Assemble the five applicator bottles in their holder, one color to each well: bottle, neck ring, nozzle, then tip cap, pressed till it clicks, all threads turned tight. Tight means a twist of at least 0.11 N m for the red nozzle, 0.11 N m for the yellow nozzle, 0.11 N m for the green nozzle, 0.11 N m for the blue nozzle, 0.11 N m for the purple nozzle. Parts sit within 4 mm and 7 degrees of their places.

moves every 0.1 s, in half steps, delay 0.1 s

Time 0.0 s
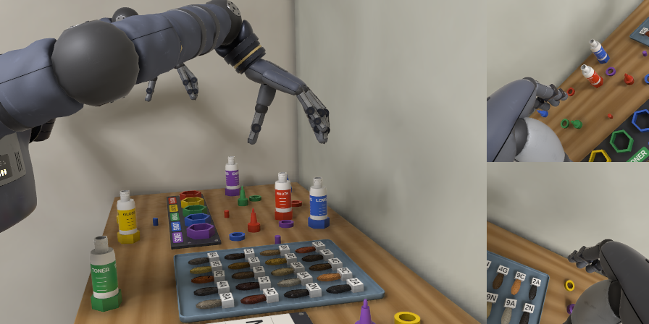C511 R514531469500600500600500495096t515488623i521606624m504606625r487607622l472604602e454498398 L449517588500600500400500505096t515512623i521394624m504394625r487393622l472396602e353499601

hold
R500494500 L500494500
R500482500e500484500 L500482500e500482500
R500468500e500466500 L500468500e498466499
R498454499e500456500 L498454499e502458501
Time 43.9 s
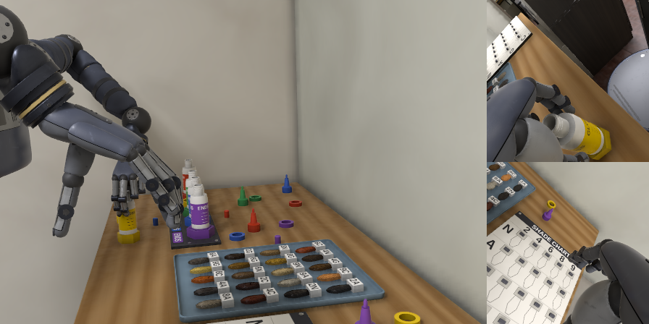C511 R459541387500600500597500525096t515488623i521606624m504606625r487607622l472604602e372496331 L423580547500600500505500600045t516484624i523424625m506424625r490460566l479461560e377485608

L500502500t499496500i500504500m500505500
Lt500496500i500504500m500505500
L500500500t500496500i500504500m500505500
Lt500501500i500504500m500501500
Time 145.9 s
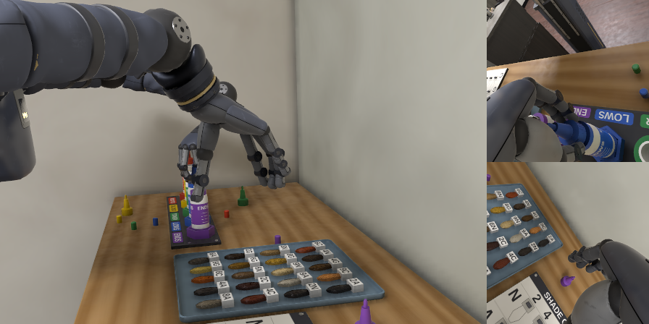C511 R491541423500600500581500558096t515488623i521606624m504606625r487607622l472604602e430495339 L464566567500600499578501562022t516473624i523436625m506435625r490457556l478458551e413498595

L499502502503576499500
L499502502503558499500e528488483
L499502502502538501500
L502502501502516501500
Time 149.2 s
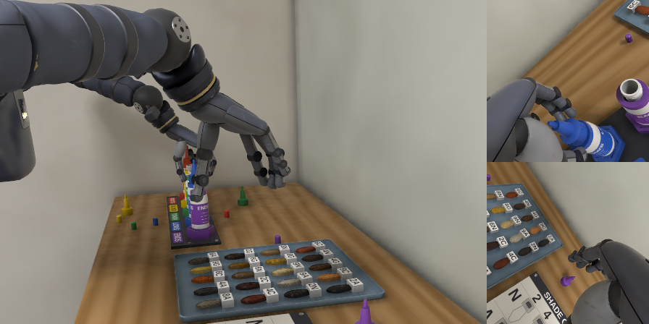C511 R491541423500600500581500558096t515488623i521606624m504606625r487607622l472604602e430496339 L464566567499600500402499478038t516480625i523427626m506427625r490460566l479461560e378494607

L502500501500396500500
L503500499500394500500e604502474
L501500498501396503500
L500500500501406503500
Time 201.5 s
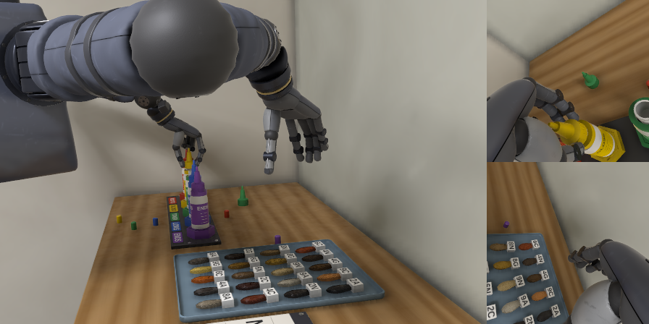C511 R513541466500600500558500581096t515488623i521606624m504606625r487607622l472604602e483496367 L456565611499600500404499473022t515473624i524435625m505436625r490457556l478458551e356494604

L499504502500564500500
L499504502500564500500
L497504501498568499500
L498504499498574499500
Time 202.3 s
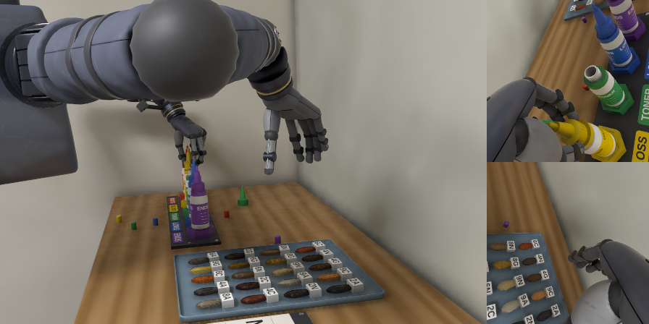C511 R513541466500600500558500581096t515488623i521606624m504606625r487607622l472604602e483496367 L456565611500600501434500575022t515473624i524435625m505436625r490457556l478458551e371502604

L500504500499606502500
L498504499500606500500
L498504499499604502500e615502463
L497504501499604502500
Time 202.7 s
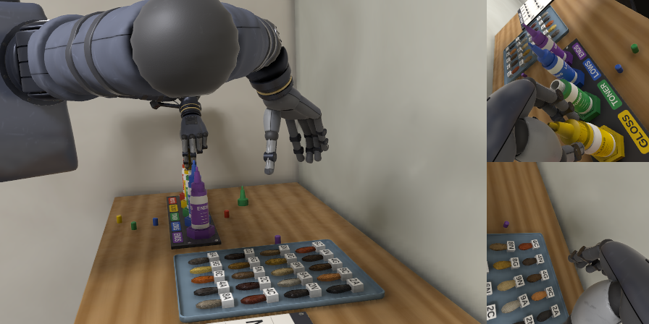C511 R513541466500600500558500581096t515488623i521606624m504606625r487607622l472604602e483496367 L456566611501600500505500600022t515473624i524435625m505436625r490457556l478458551e395504599

L499502502501604503500
L500504500501596503500
L499504502502586501500e546490475
L497502501500570500500
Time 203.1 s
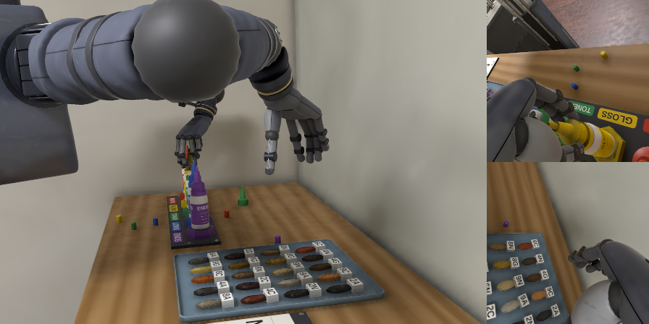C511 R513541466500600500558500581096t515488623i521606624m504606625r487607622l472604602e483496367 L457566611501600500568500573022t515473624i524435625m505436625r490457556l478458551e409503592

L497502501499552502500
L499504502499530502500
hold
hold
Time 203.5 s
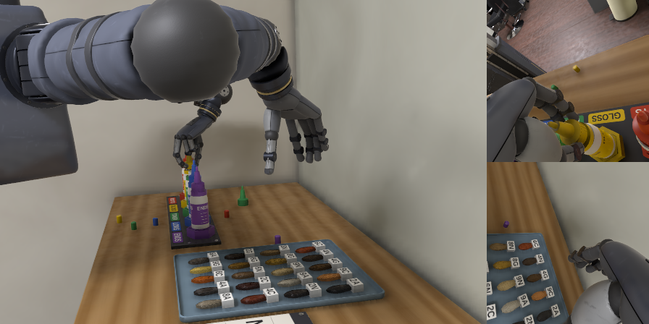C511 R513541466500600500558500581096t515488623i521606624m504606625r487607622l472604602e483497367 L456566611500600499584500554022t515473624i524435625m505436625r490457556l478458551e411502590

Lt501484496i498508498m500507498
Lt500494499i499503499m500503499
Lt500501500i500499500m500499500
Lt500502500i501498500m500498500
L499504502500494500500t500503500i500497500m500497500
L499502502500480500500t500503500i500496500m500496500
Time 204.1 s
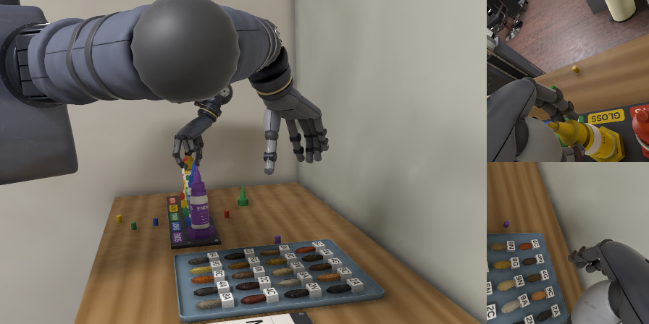C511 R513541466500600500558500581096t515488623i521606624m504606625r487607622l472604602e483497367 L456566611500600500583500555027t515476625i525433625m505434625r490457556l478458551e411502590

L500500500500446500500t500505500i500494500m500493500r500501504l500501501
L500498500502412501500t500503500i500496500l501502505e472506517
L497500501500396500500m501497500r501503504l500501504
L497498501501394498500r500501505l500501503
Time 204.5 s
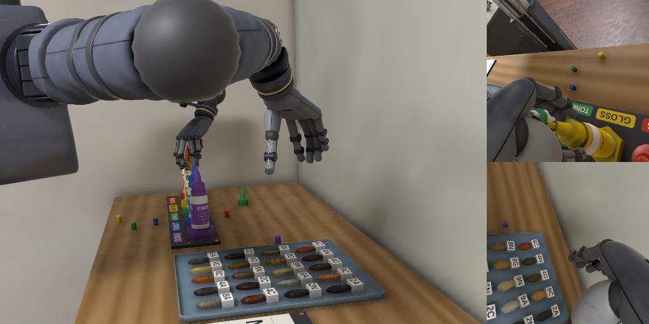C511 R513541466500600500558500581096t515488623i521606624m504606625r487607622l472604602e483496367 L457566611499600500541500591037t514479625i524428625m506427625r490459560l478460554e405504594

L497498501501394498500r500501505l501502503e396498548
L500498500501392498500l501502503
L501498498499392497500r500500502
L501498498499392497500r500500501l500500501e383488525
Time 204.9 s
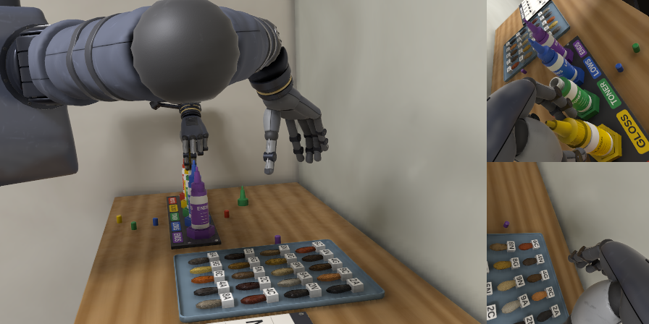C511 R513541466500600500558500581096t515488623i521606624m504606625r487607622l472604602e483497367 L456566611499600501464499593037t514480625i524428625m506427625r490460565l479462558e382504603

L498498499499392497500r500500501l500499501
L498498499499396497500
L499498497501408498500l500499501e426470503
L501498498501420498500
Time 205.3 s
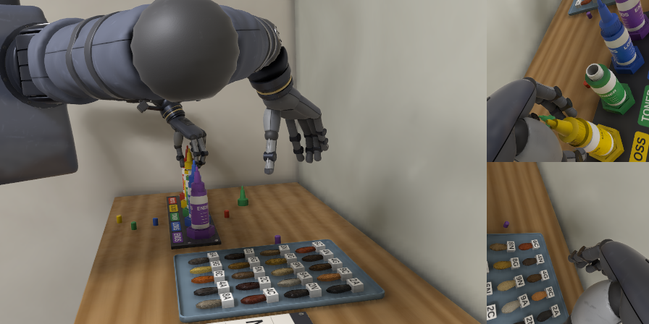C511 R513541466500600500558500581096t515488623i521606624m504606625r487607622l472604602e483496367 L456566612499600500410499544037t514480625i524428625m506427625r490460566l478461559e362499605

L501498498501426498500
L501500498500432500500e477468498
L501498498498438499500
L498500499498440499500
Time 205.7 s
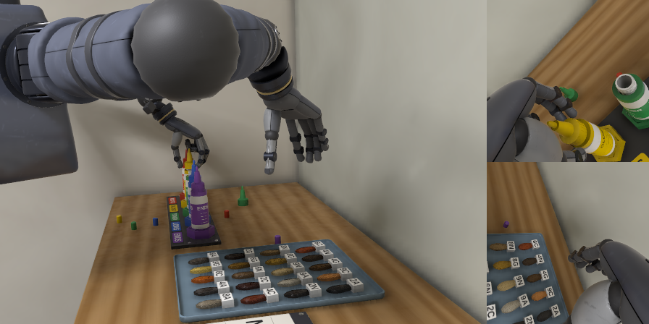C511 R513541466500600500558500581096t515488623i521606624m504606625r487607622l472604602e483496367 L456566611500600500400500494037t514480625i524428625m506427625r490460566l478461559e357493604

L498502499500438500500e500502500
L502500501500434500500
L502498501500430500500
L502498501502424501500
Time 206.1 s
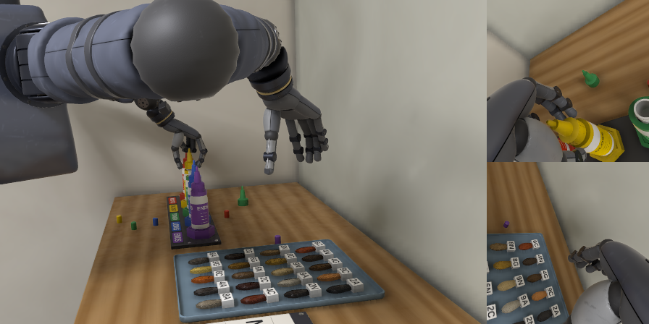C511 R513541466500600500558500581096t515488623i521606624m504606625r487607622l472604602e483496367 L456566611500600499414499449037t514480625i524428625m506427625r490460566l478461559e358493605

L502500501502408501500e555504502
L502500501500396500500
L502498501500392500500e592502495
L502498501502398501500
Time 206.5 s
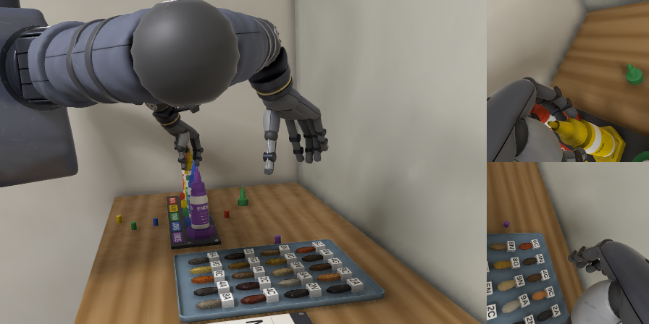C511 R513541466500600500558500581096t515488623i521606624m504606625r487607622l472604602e483497367 L456566611500600499470500405037t514480625i524428625m506427625r490460566l478461559e372494605

L500500500502408501500
L498502499499422502500
L498500499499440502500e554506487
L500500500499460502500
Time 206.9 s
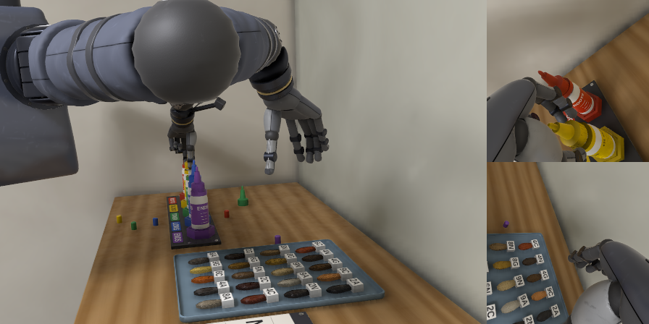C511 R513541466500600500558500581096t515488623i521606624m504606625r487607622l472604602e483497367 L456566611500600500527500404037t514480625i524428625m506427625r490460566l478461559e387496602

L500500500500482500500
hold
hold
hold
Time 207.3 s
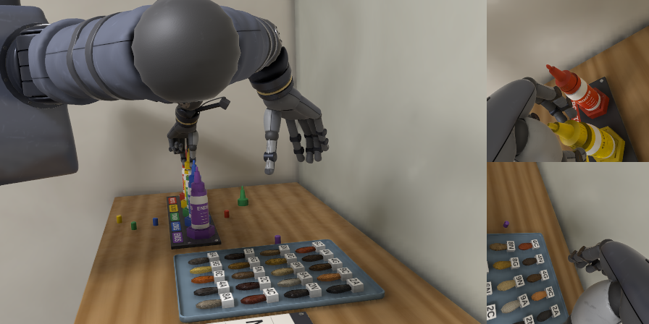C511 R513541466500600500558500581096t515488623i521606624m504606625r487607622l472604602e483497367 L456566611500600500535500406037t514480625i524428625m506427625r490460566l478461559e389497601

hold
Lt501494500i499505500m500505500
hold
Lt500494500i500505500m500505500
Lt500495500i500505500m500505500
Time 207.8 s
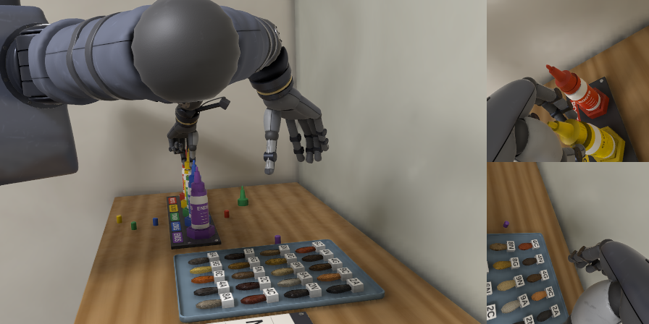C511 R513541466500600500558500581096t515488623i521606624m504606625r487607622l472604602e483497367 L456566611500600500534500406028t515475625i524432625m506432625r490460566l478461559e389497601

Lt500499500i500505500m500505500
Lt500496499i500502500m500501500
Lt501487497i499504499m500503498r500500498l501500499
Lt502479494i499506498m500506497r500500497l501500497
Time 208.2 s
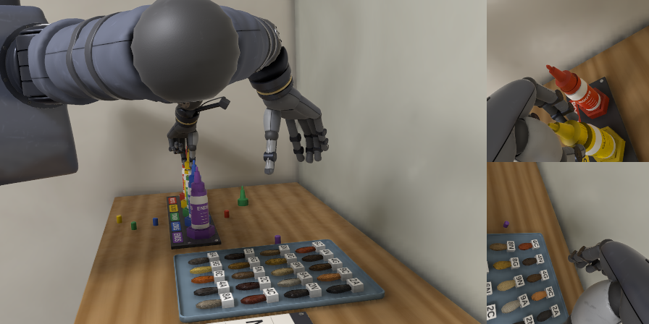C511 R513541466500600500558500581096t515488623i521606624m504606625r487607622l472604602e483497367 L456566611500600500534500406025t515474625i524434626m506433626r490460566l478461559e389497601

L500502500500520500500t502479493i499509497m499509496
L500502500500562500500t502479494i499511497m499511497r500500497l501500497
L497500501500594500500t501480494m499511496r500500497e418484518
L496500500500606500500l501499498
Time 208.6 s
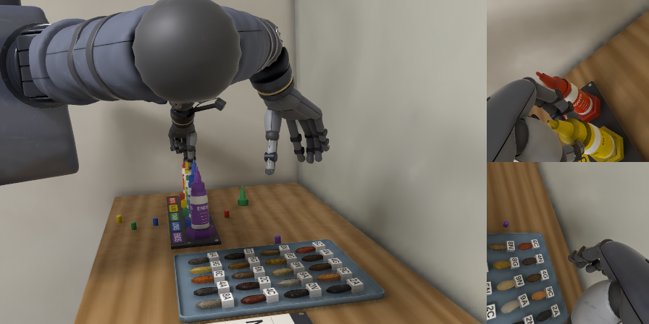C511 R513541466500600500558500581096t515488623i521606624m504606625r487607622l472604602e483497367 L457566611500600500496500400023t515472624i524434626m506434625r490460562l479461555e379495604

L498502499498610499500i498511497m500509496r500500497l500500498
L500502500498610499500e411494504
L500502500500602500500r500499497l500500498
L500502500500588500500e454486497
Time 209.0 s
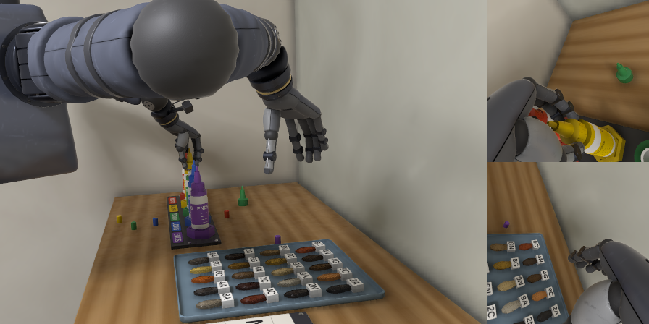C511 R513541466500600500558500581096t515488623i521606624m504606625r487607622l472604602e483496367 L456566611499600500426499433023t515472624i524434626m506434625r490460559l479461553e361494605

L500502500498578499500
L500500500498570499500m500509497r500499498l500499499
L499500502499564497500
L499502502501562498500e498498499
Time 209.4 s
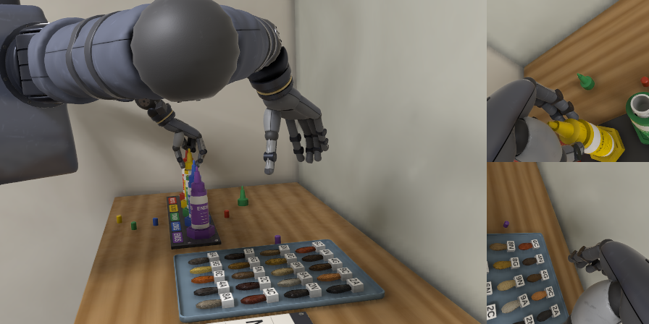C511 R513541466500600500558500581096t515488623i521606624m504606625r487607622l472604602e483496367 L456566611500600500402500480023t515472624i524434626m506434625r490459557l479460552e357492604

L499502502500562500500r499498499l500499499
L500502500499564502500
L500502500500568500500
L500500500501572498500e533526502
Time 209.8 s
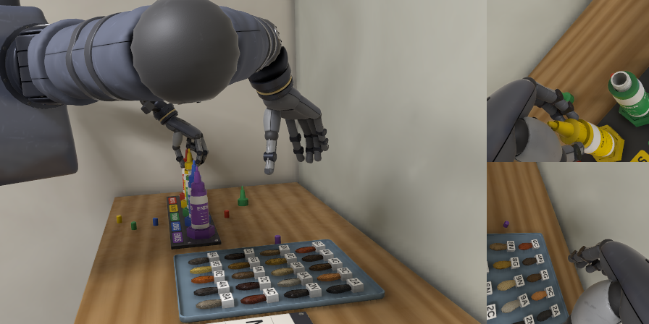C511 R513541466500600500558500581096t515488623i521606624m504606625r487607622l472604602e483497367 L456566611500600500404500527023t515472624i524434626m506434625r490457556l478459551e360496605

L500502500500582500500
L500502500500598500500
L500502500500608500500e598520491
L500502500500610500500
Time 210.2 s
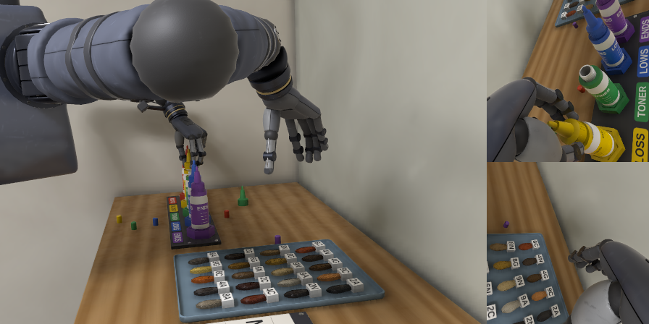C511 R513541466500600500558500581096t515488623i521606624m504606625r487607622l472604602e483497367 L456566611500600500443501582023t515472624i524434626m506434625r490457556l478459551e375501604

L500502500502610501500
L500502500502608501500e621504463
L498502499502608501500
L498502499504610501500
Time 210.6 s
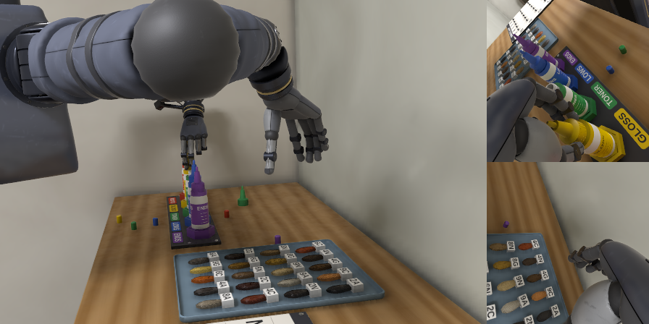C511 R513541466500600500558500581096t515488623i521606624m504606625r487607622l472604602e483496367 L457566611501600499519501598023t515472624i524434626m506434625r490457556l478459551e399503597

L499502502503602503500
L499502502503590503500
L499502502504572501500e530486484
L499502504502556501500
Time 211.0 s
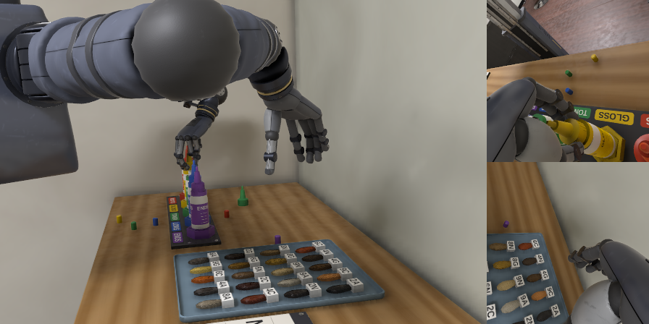C511 R513541466500600500558500581096t515488623i521606624m504606625r487607622l472604602e483496367 L457566611500600499575500566023t515472624i524434626m506434625r490457556l478459551e411502591

L499502504502534501500
L499502502502514501500
hold
hold
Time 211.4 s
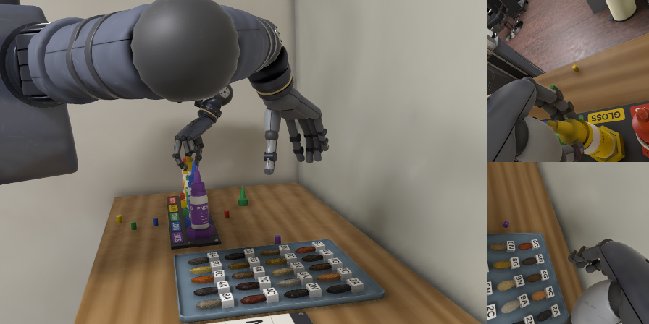C511 R513541466500600500558500581096t515488623i521606624m504606625r487607622l472604602e483496367 L456566611500600499584500554023t515472624i524434626m506434625r490457556l478459551e412501590

Lt501487497i499507498m500506498
L499504502t500497500i500502500m500502500
Lt500501500i500499500m500499500
Lt500502500i500497500m500497500
L499502502502494501500t500502500i500496500m500496500
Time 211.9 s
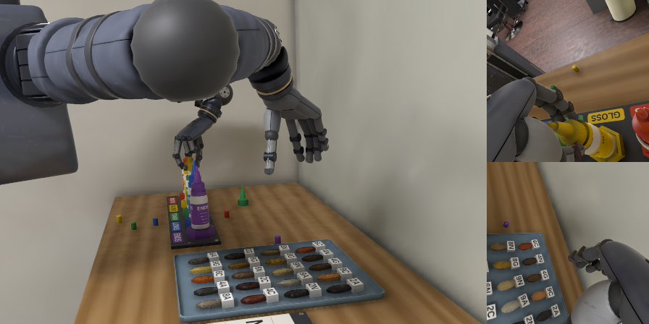C511 R513541466500600500558500581096t515488623i521606624m504606625r487607622l472604602e483496367 L457567611500600499584500554027t514475625i524433626m506433625r490457556l478459551e412501590

L499500502502480501500t500504500i500494500m500494500r500501501l500500501
L499498502500446500500t500504500m500496500r500502504l500501504
L499498502501412498500l501503504
L497500501501396498500r500501506l500501504e445504537
